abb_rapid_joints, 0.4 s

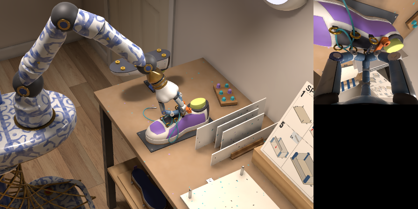R joints 34 25 8 108 -18 17 2, 564 -265 115, 46 -26 -85, 85 -16 51, 1, tips 0 -11 132, 9 5 132, -3 3 133. Torso joints 467. Base. Camera -128 -1460 1313, 34 69 -65, 90 -43 2
MoveAbsJ [33.9,24.7,8.5,107.6,-17.6,16.8,1.7], vmax, fine, tool0;
g_MoveTo 0.6;
Set_thumb [0.0,-10.7,132.5];
Set_index [8.5,5.0,132.3];
Set_middle [-3.5,2.7,132.8];
Set_torso [466.9];
Set_base [0.0,0.0,0.0];

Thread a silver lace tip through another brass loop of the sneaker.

MoveAbsJ [31.4,24.7,6.6,108.5,-21.2,14.6,0.7], vmax, fine, tool0;
g_MoveTo 0.0;
Set_thumb [0.0,-6.9,130.3];
Set_index [4.5,2.1,129.2];
Set_middle [0.8,-0.5,129.3];
Set_base [0.0,0.1,0.0];
